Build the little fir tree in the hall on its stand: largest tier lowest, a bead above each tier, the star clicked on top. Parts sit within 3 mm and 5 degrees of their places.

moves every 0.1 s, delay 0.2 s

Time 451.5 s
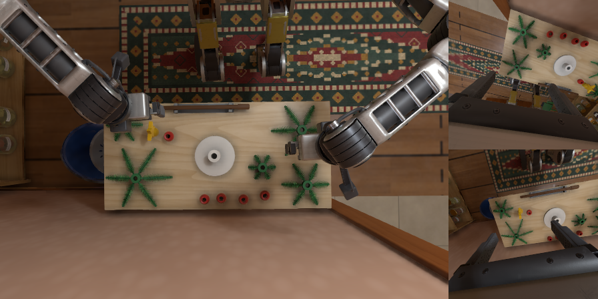C592 R445692266500600500600500507110e398630321 L544691248500600500400500493110e597652295

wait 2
R499500500500501500500
R498500500500504500500
R496499500499506499500
R495499500499508499500
R494499501499511499500
R493499500499513499500
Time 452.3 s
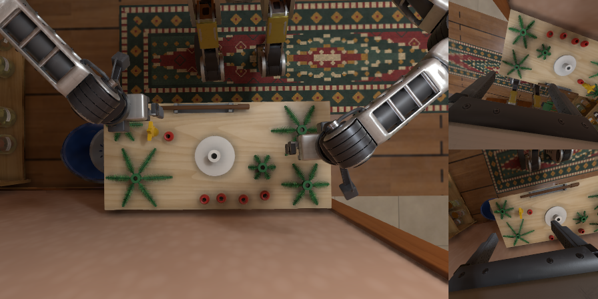C592 R444692266500600499600500502110e397630322 L544692248500600500400500493110e597652295

R492499501499515498500
R491499501498517498500
R490500501498519498500
R489500501499521497500
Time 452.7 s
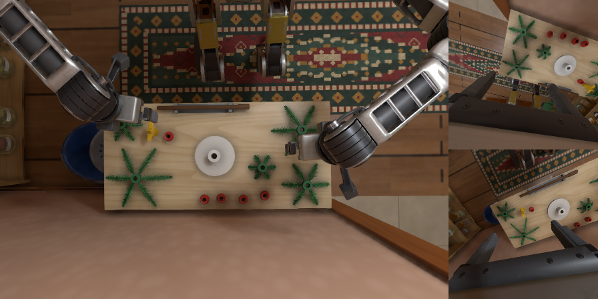C592 R441691267502600498598497482110e395631325 L544692248500600500400500493110e597652295

R489500502499523496500
R489500502499525495500e493504514
R489501503500527494500
R489502503500528494500
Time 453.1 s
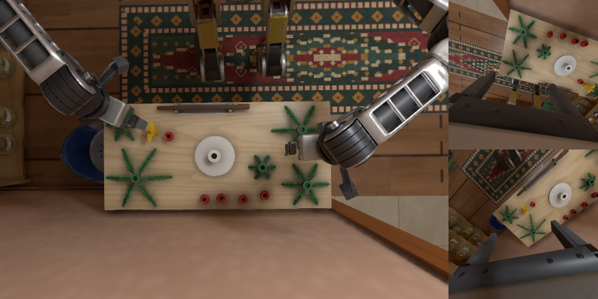C592 R435691267506600493585491448110e391633331 L544692248500600500400500493110e597652295

R490503503500529493500
R491503502501530492500
R492503502502532492500
R493504503503532491500
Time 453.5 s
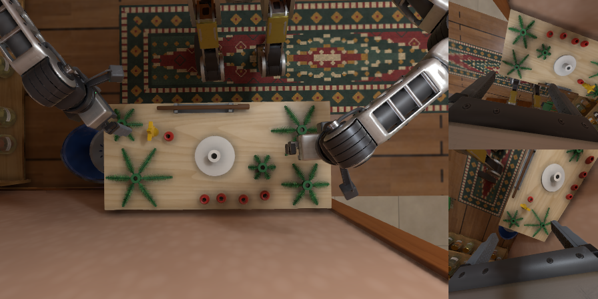C592 R431692268513599489553484417110e387638337 L544691248500600500400500493110e597652295

R495506503503532490500
R497507502504533489500e491517510
R499507502505534488500e490521509
R501507502506533487500e492520508
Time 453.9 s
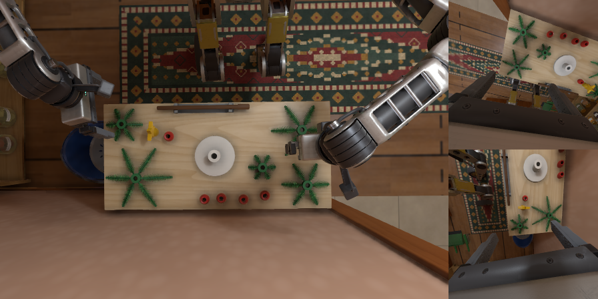C592 R428694269520597486511483402110e384642342 L544691248500600500400500493110e597652295

R504507501507533486500e493520506
R506508500509533486500e493521504
R508508500510532485500e495520501
R511508499511531485500e495520501
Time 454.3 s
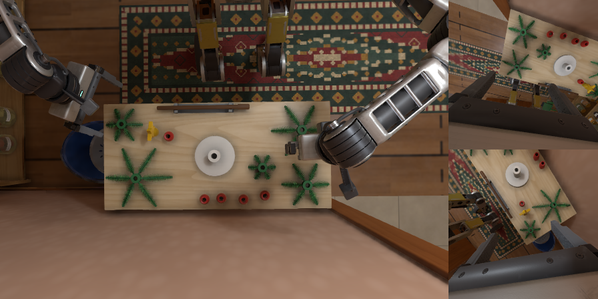C592 R429698270532593481453498412110e380653345 L544691248500600500400500493110e597652295

R514507499512530485500e496520498
R517507499513529485500e496521497
R518506499514528485500e497520495
R520505498515526485500e498519492
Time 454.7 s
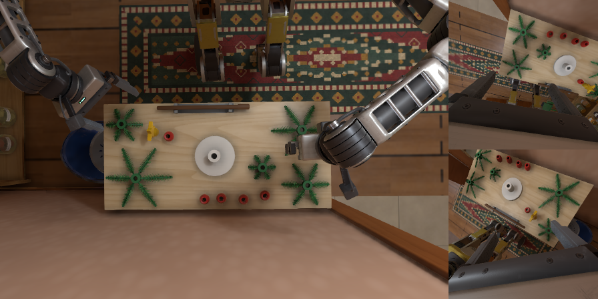C592 R434701270544588479421526444110e378662345 L544691248500600500400500493110e597652295

R522504498516525485500e498518490
R523503499518524486500e500517489
R525501499518523487500
R526501499518522488500
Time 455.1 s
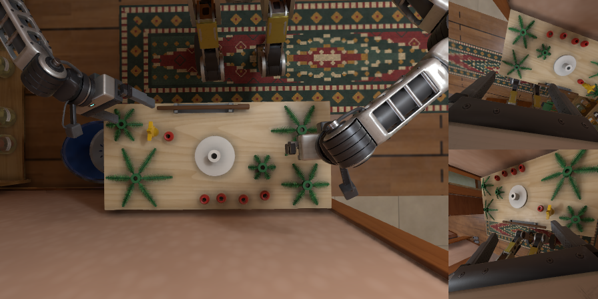C592 R444703269554581480416553487110e377670341 L544691248500600500400500493110e597652295

R526501500518521488500e501512486
R525500501519519489500e503508486 Le499499500
R525499502519518491500e503506483
R526498503519517492500e504505482
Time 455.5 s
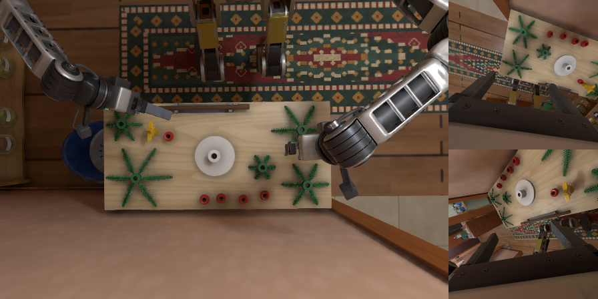C592 R454704269562577482427564525110e378675336 L544691248500600500400500493110e597651295

R526499504519516493500e504505483
R524498504518515494500e504504484
R523498504518514495500e504502484
R521498505517513496500e505499484
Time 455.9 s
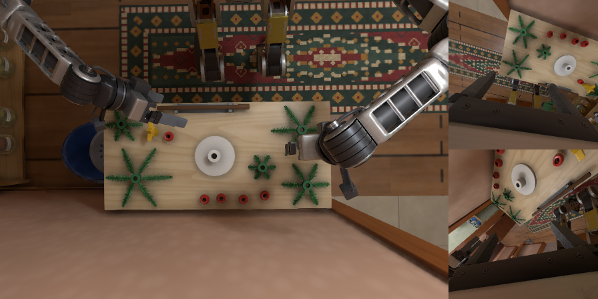C592 R466703271567573488449558563110e380678327 L544692248500600500400500493110e597651295

R520499505516513497500e505499486
R519499506516512497500e505498486
R517499506515511498500e505497487
R515499505514510499500e504497488
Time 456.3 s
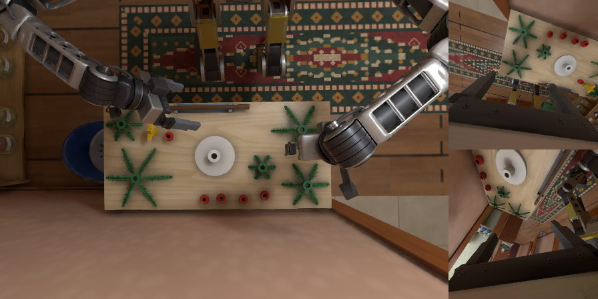C592 R475702272569572492464544583110e382678322 L544691248500600500400500493110e597651295

R514499506513510500500e504496489
R513500506512509500500e504496490
R512500505510508500500e504496491
R510500505509508501500e505497491
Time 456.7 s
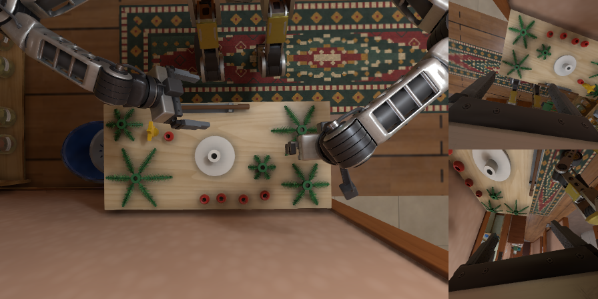C592 R482702275569572496479525595110e384676316 L544692248500600500400500493110e597652295

R508500505509507501500e504496492
R507501504508506501500e503495493
R506501503506505501500e503496494
R505500503505504501500e503497495
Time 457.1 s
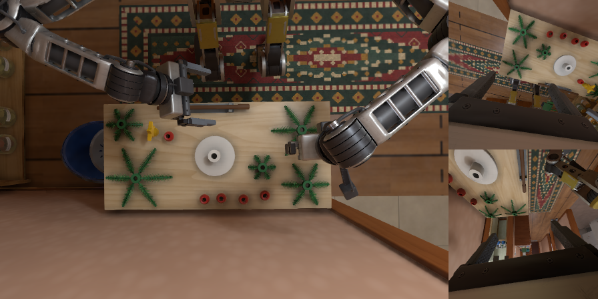C592 R487702278568573499492508599110e387674311 L544692248500600500400500493110e597651295

R503500502504503501500e502498496
R502500502503502500500
R502500501502502500500
hold
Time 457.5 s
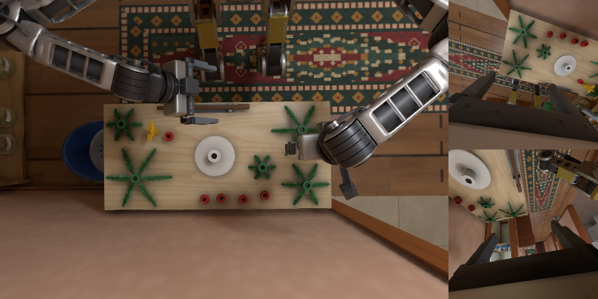C592 R488702279567574501497502600110e388673310 L544691248500600500400500493110e597651295

hold
hold
R500502500e500499501 L500501500e500504500
R500506500e500504501 L500506500e500508500
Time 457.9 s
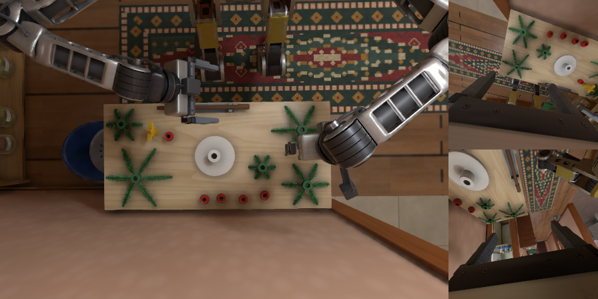C592 R489702279567574501499500600110e388673310 L544692248500600500400500493110e597651295

R500511500e500511500 L500512500e500512500
R500517500e500517500 L500517500e500516500
R500522500e500520500 L500522500e500521500
R500526500e500523501 L500526500e501524500
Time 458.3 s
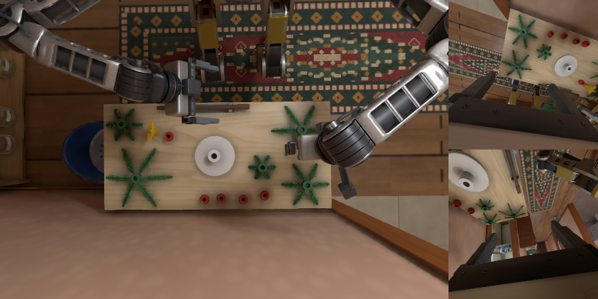C592 R489705279567574501499500600110e388675310 L544694248500600500400500493110e597654295

R500525500e500523501 L500525500e501523500
R500521500e500521500 L500521500e500521500
R500519500e500521500 L500520500e500521500
R500520500e500521500 L500520500e500521500
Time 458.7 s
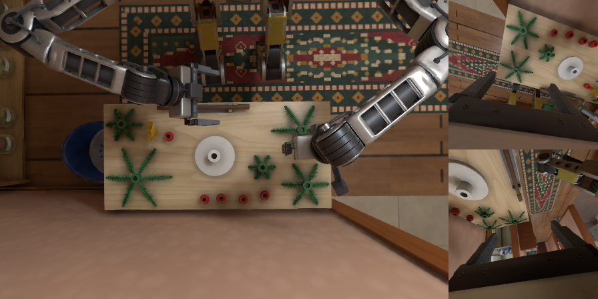C592 R489716279567574501499500600110e388685310 L544705248500600500400500493110e598664295

R500521500e500521500 L500520500e500521500
R500521500e500521500 L500520500e500520500
R500520500e500520500 L500520500e500520500
R500519500e500519500 L500520500e500520500
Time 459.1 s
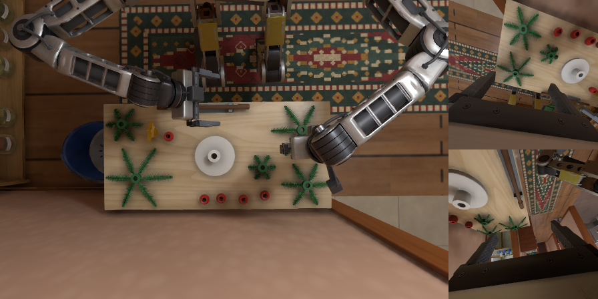C592 R489725279567574501499500600110e388694310 L544714248500600500400500493110e598674295

R500520500e500520500 L500521500e500520500
R500520500e500520500 L500520500e500520500
R500519500e500520500 L500518500e500519500
R500518500e500519500 L500518500e500519500
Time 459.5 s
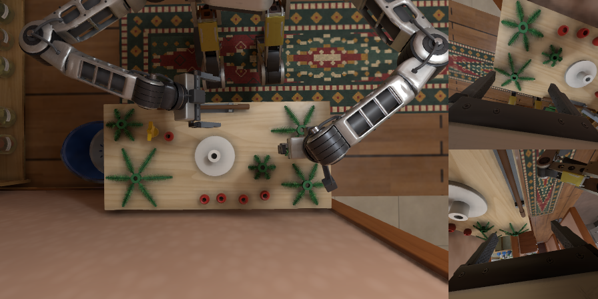C592 R489735279567574501499500600110e388705310 L544725248500600500400500493110e598685295

R500518500e500518500 L500518500e499519500
R500515500e500518500 L500515500e498518500
R500509500e500513500 L500509500e499512500
hold
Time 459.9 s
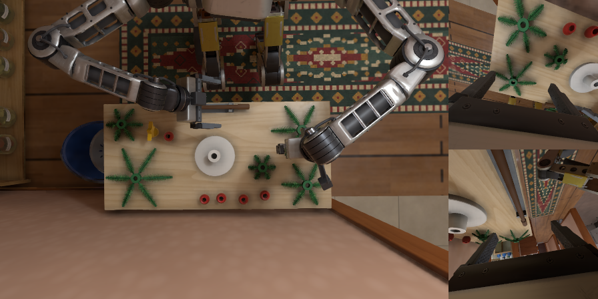C592 R489743279567574501499500600110e388712310 L544732248500600500400500493110e598691295

R500501500
hold
hold
hold
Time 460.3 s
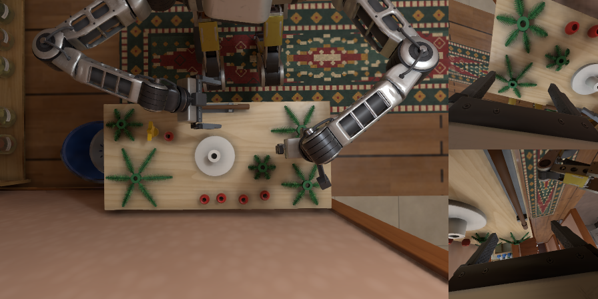C592 R489745279567574501499500600110e388715310 L544734248500600500400500493110e597694295

R501505500500500500460 L506500500
R503510500500500500460 L514498501
R505517500500500500460 L525496502
R507522500500500500462 L533495502
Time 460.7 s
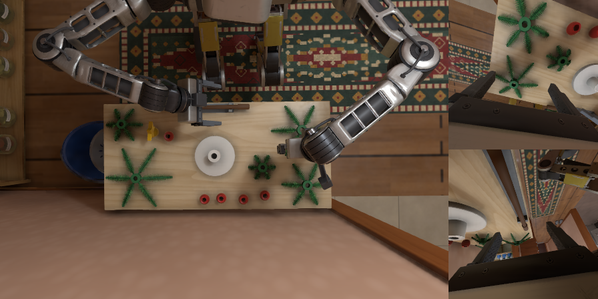C592 R489747279567574501499500600070e388716309 L547734249500600500400500493110e599694296

R506521500 L538497502
R504516500 L540498502
R503510500 L540499503
R501505500500500500468 L540500503
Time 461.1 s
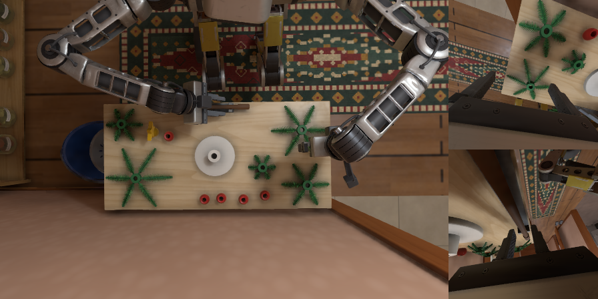C592 R492755279567574501499500600032e389718308 L561732250500600500400500493110e607695300

L540500502
R500499499 L540500502
R500493499499500501500 L539500503e515502517
R499485499498498503500 L537500503e512501514
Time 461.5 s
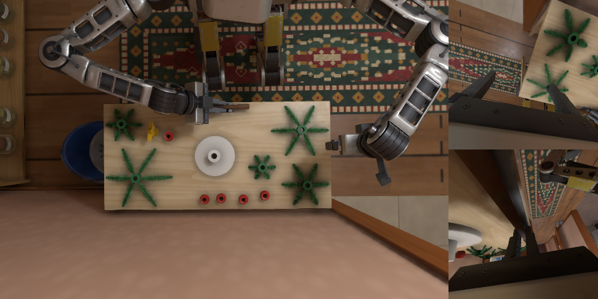C592 R492757279567574501499500600011e389719307 L578732251500600500400500493110e616698308

R498476495494494510500 L528500502e508500510
R497469489490490517500 L517501500e505500507
R496471486488488521500 L508500500e502501502
R495475484487488522500
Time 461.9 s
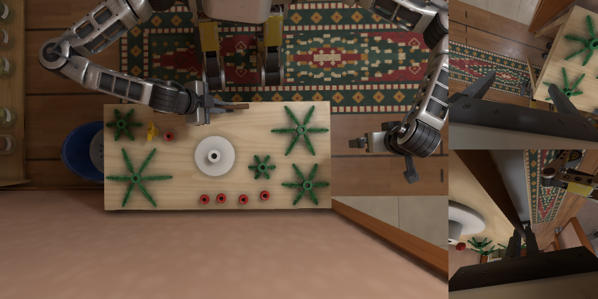C592 R491747276555583499490508599011e394713301 L593732252500600500400500493110e621699315

R495476482487487523500 L500500500
R495476482487487523500
R494476482487487523500 L500501500
R494477481487487523500
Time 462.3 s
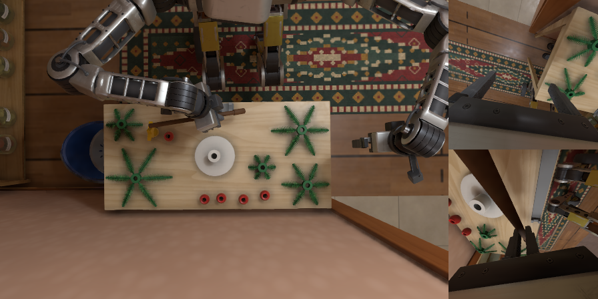C592 R490737270529595491469519593011e404703293 L594732252500600500400500493110e622699315

R495480480486487523500
R495483479486487522500e526475496
R495487477487487522500e523474500
R496491476487487523500e522472503
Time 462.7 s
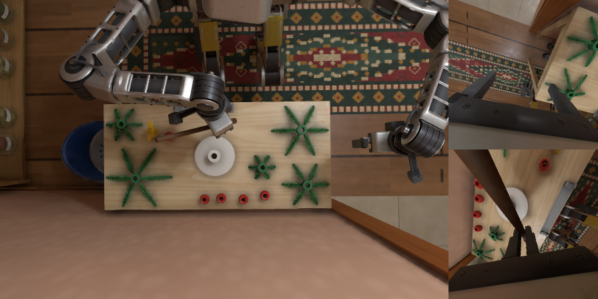C592 R487727261499596473444521580011e417691288 L594732252500600500400500493110e622699315

R496494474486487523500e522471506
R496496474486487522500e520479505
R497499475487487521500e518489501
R498502477489488519500
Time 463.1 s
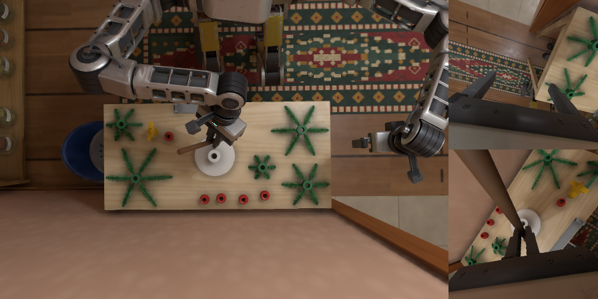C592 R485723249472581449421511561011e429677289 L594732252500600500400500493110e622699315

R499507485492492513500
R499512493496496507500
R500509498498498503500
R500503500
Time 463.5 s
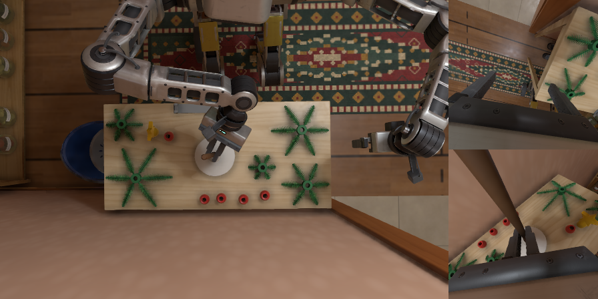C592 R484725242464568436413501550011e434676288 L594732252500600500400500493110e622699315

hold
hold
R500503500
R500505500
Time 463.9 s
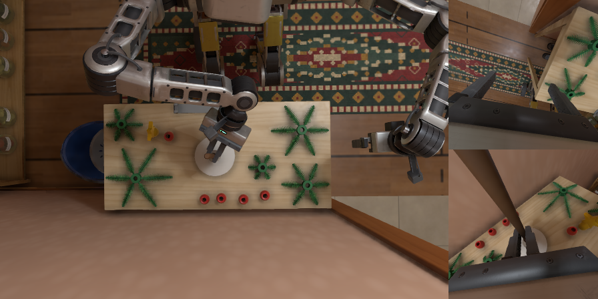C592 R484727242464567435413500549011e434677288 L594732252500600500400500493110e622699315

R500507500
R500507500
R500510500
R500513500
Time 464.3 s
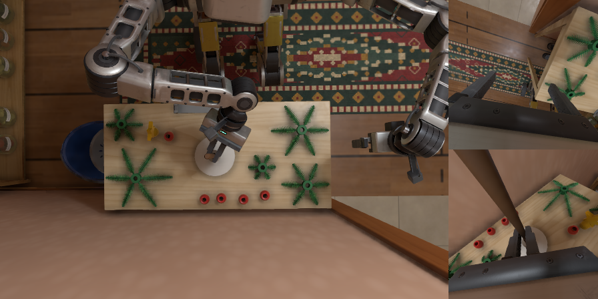C592 R484729242464567435413500549011e434678287 L594732252500600500400500493110e622699315

R500516500
R500518500
R501515500
R501509501
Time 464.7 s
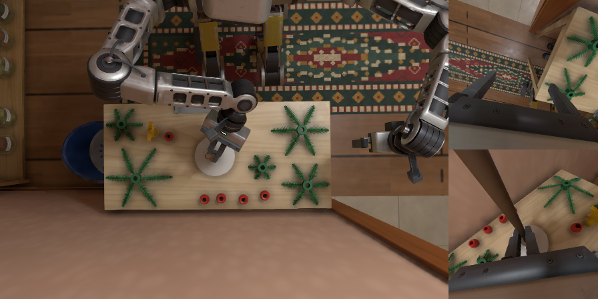C592 R484735242464567435413500549011e435680286 L594732252500600500400500493110e622699315

R500504501
hold
hold
R500503500501500500521
hold
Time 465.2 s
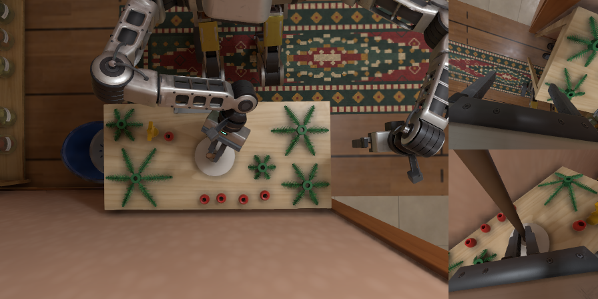C592 R485738242464566434413500549011e435682284 L594732252500600500400500493110e622699315

hold
hold
R501498503
R504495507
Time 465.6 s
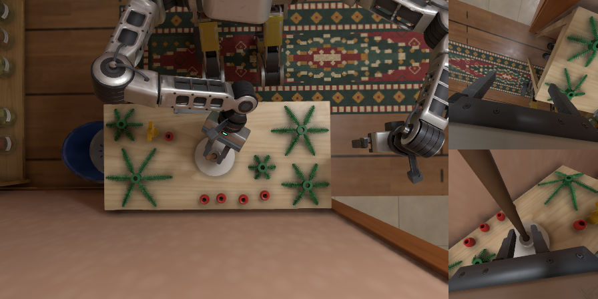C592 R485739242464567435413500549032e436682284 L594732252500600500400500493110e622699315

R504491517500500500508
R501488528e501485508
R489490533e493477516
R473495530e477483519
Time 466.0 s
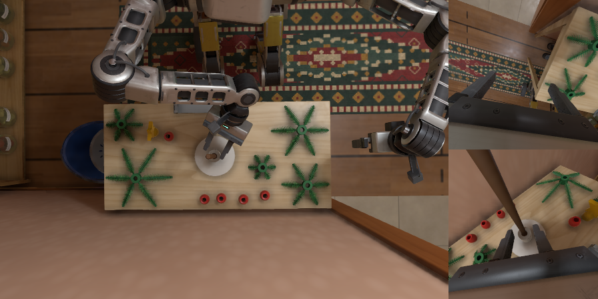C592 R486736247464567435413500549040e436681285 L594732252500600500400500493110e622699315

R461502516501501500500e463497516
R457505495e458508513
R457507480e458513513
R459507473e461516514
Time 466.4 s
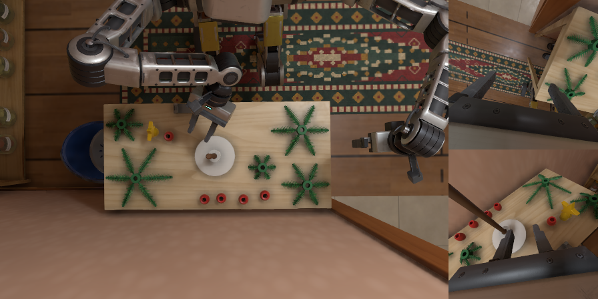C592 R473735256464567435413500549040e427675292 L594732252500600500400500493110e622699315

R460506471e464521513
R459506471
R458506472
R458506473
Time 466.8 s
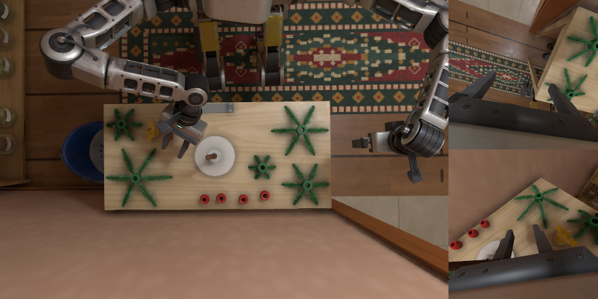C592 R455738244463567436413500549040e409682298 L594732252500600500400500493110e622699315

R460506475
R462505476e483512514
R469504480e489507510
R480502487
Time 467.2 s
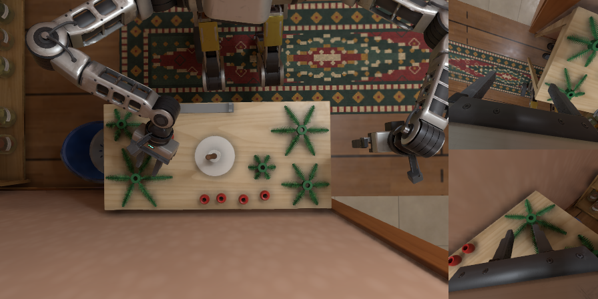C592 R435741231463567436413499549040e396692306 L594732252500600500400500493110e622699315

R490502494
R496500498
hold
hold
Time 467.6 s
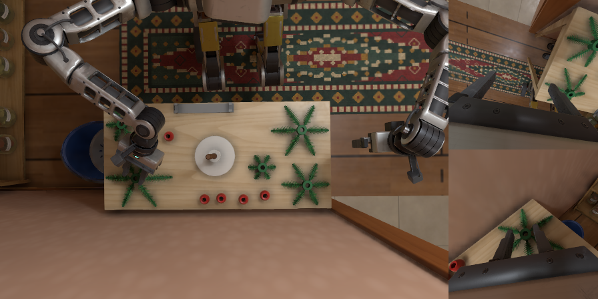C592 R429742227463567436413500549040e394693308 L594732252500600500400500493110e622699315

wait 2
R500503499
R499506498500501500500
R499511497
R499514497500501500500
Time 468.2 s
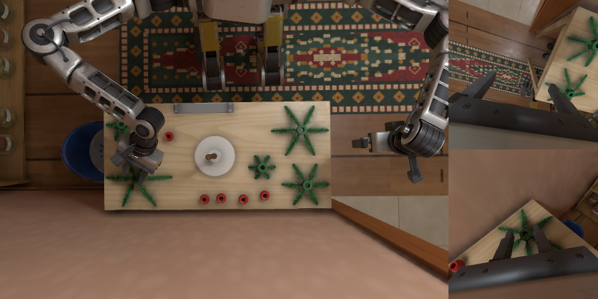C592 R429742227463567436413500549040e394694307 L594732252500600500400500493110e622699315

R498514497
R498511497
R499507498
R499503499
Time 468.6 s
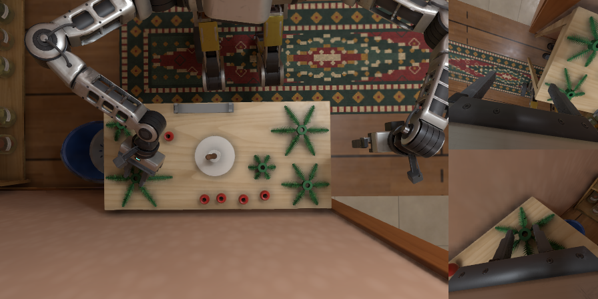C592 R428747226462567436414500551040e394695306 L594732252500600500400500493110e622699315

R500502500500501500500
R500501500
hold
R500500500500500500460
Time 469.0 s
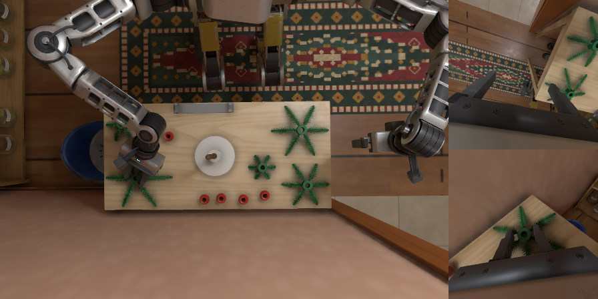C592 R428749225462567436414500551040e395696305 L594732252500600500400500493110e622699315

hold
hold
hold
R500500500
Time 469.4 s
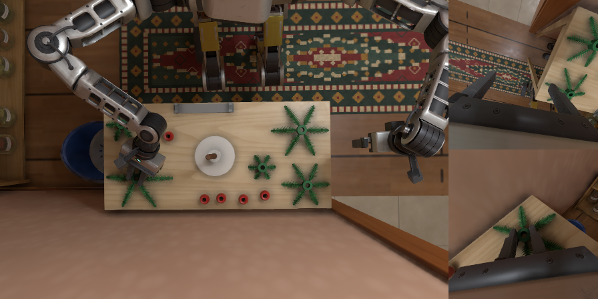C592 R428749225462567436414500551026e395696305 L594732252500600500400500493110e622699315

R500494500500498500500
R501485500500496500500
R505472501500491500500
R509463500500486500500e492491517
R511461500500483500500e492491518
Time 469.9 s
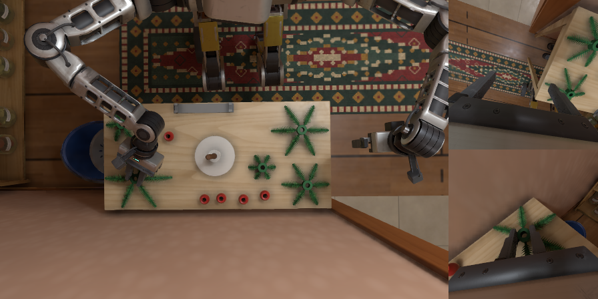C592 R429743225466567434411500545026e393695308 L594732252500600500400500493110e622699315

R512463501500482500500
R512463502500482500500
R513463501500482500500
R514463501500481500500
